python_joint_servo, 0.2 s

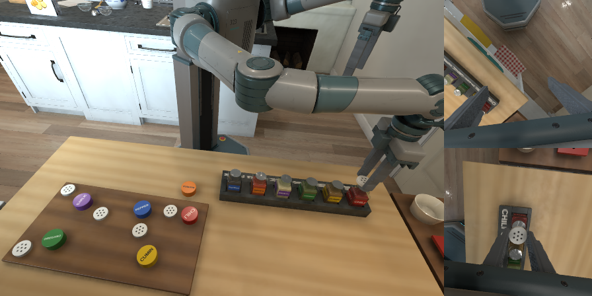R joints 90 26 -84 61 -93 95 3, 768 -228 131, -1 1 -100, 54 -84 -1, 38. L joints 112 12 -89 86 -69 97 -105, 586 -17 318, 0 0 -100, 0 100 0, 128. Torso joints 611. Base. Camera 703 -800 593, -45 58 -68, 75 65 5
right.servo_j([1.566, 0.446, -1.469, 1.061, -1.620, 1.653, 0.045])
right.gripper.move(0.038)
left.servo_j([1.955, 0.211, -1.552, 1.493, -1.204, 1.696, -1.833])
left.gripper.move(0.128)
torso.move(0.611)
base.move(0.000, 0.000, 0.000)

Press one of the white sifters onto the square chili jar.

right.servo_j([1.555, 0.414, -1.474, 1.007, -1.632, 1.634, 0.021])
right.gripper.move(0.000)
